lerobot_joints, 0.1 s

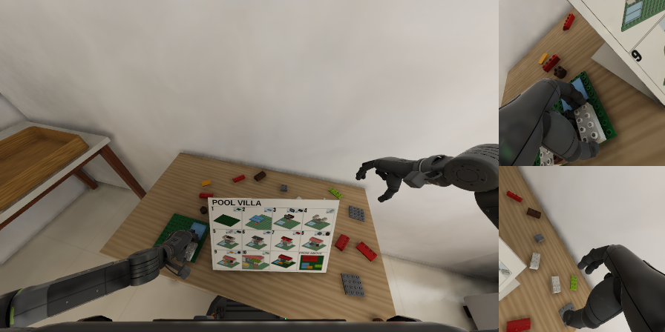R joints -6 67 20 126 69 -77 12, 369 -373 312, 1 0 -100, 97 26 1, 69, tips 15 5 125, 24 89 126, 6 89 125, -10 40 66, -22 39 59. L joints 6 64 -61 123 -3 -46 66, 272 233 33, 0 0 -100, -96 28 0, 59, tips 15 -9 124, 24 -82 125, 6 -83 125, -11 -43 56, -22 -42 51. Torso joints 374. Base. Head 0 47. Camera 69 -1 726, 68 0 -73, 0 -100 0
{"right_j1.pos": -6.2, "right_j2.pos": 66.6, "right_j3.pos": 19.9, "right_j4.pos": 125.9, "right_j5.pos": 69.4, "right_j6.pos": -77.1, "right_j7.pos": 12.2, "right_grip.pos": 72, "right_thumb_x.pos": 15.2, "right_thumb_y.pos": 4.9, "right_thumb_z.pos": 124.5, "right_index_x.pos": 24.1, "right_index_y.pos": 88.5, "right_index_z.pos": 125.6, "right_middle_x.pos": 6.1, "right_middle_y.pos": 88.7, "right_middle_z.pos": 125.5, "right_ring_x.pos": -9.8, "right_ring_y.pos": 40.3, "right_ring_z.pos": 66.0, "right_little_x.pos": -21.5, "right_little_y.pos": 39.3, "right_little_z.pos": 59.1, "left_j1.pos": 5.6, "left_j2.pos": 64.3, "left_j3.pos": -61.0, "left_j4.pos": 123.1, "left_j5.pos": -2.6, "left_j6.pos": -45.6, "left_j7.pos": 66.2, "left_grip.pos": 61, "left_thumb_x.pos": 14.6, "left_thumb_y.pos": -9.0, "left_thumb_z.pos": 124.4, "left_index_x.pos": 23.5, "left_index_y.pos": -82.4, "left_index_z.pos": 125.3, "left_middle_x.pos": 6.4, "left_middle_y.pos": -82.6, "left_middle_z.pos": 125.2, "left_ring_x.pos": -10.6, "left_ring_y.pos": -42.7, "left_ring_z.pos": 55.8, "left_little_x.pos": -22.0, "left_little_y.pos": -41.8, "left_little_z.pos": 51.3, "t1.pos": 374.1, "forward.pos": 0.0, "left.pos": 0.0, "turn_left.pos": 0.0, "pan.pos": 0.0, "tilt.pos": 47.0}

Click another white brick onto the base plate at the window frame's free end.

{"right_j1.pos": -6.2, "right_j2.pos": 66.6, "right_j3.pos": 19.9, "right_j4.pos": 125.9, "right_j5.pos": 69.4, "right_j6.pos": -77.1, "right_j7.pos": 12.2, "right_grip.pos": 71, "right_thumb_x.pos": 15.3, "right_thumb_y.pos": 5.4, "right_thumb_z.pos": 124.5, "right_index_x.pos": 24.2, "right_index_y.pos": 88.3, "right_index_z.pos": 125.6, "right_middle_x.pos": 6.1, "right_middle_y.pos": 89.3, "right_middle_z.pos": 125.5, "right_ring_x.pos": -9.9, "right_ring_y.pos": 40.5, "right_ring_z.pos": 65.6, "right_little_x.pos": -21.6, "right_little_y.pos": 39.4, "right_little_z.pos": 58.6, "left_j1.pos": 5.5, "left_j2.pos": 64.5, "left_j3.pos": -61.0, "left_j4.pos": 123.4, "left_j5.pos": -2.6, "left_j6.pos": -45.8, "left_j7.pos": 66.2, "left_grip.pos": 61, "left_thumb_x.pos": 14.7, "left_thumb_y.pos": -8.0, "left_thumb_z.pos": 124.4, "left_index_x.pos": 23.6, "left_index_y.pos": -83.4, "left_index_z.pos": 125.3, "left_middle_x.pos": 6.4, "left_middle_y.pos": -83.6, "left_middle_z.pos": 125.2, "left_ring_x.pos": -10.8, "left_ring_y.pos": -43.0, "left_ring_z.pos": 55.4, "left_little_x.pos": -21.4, "left_little_y.pos": -41.3, "left_little_z.pos": 51.7, "t1.pos": 374.1, "forward.pos": -0.1, "left.pos": 0.0, "turn_left.pos": 0.0, "pan.pos": 0.0, "tilt.pos": 47.0}
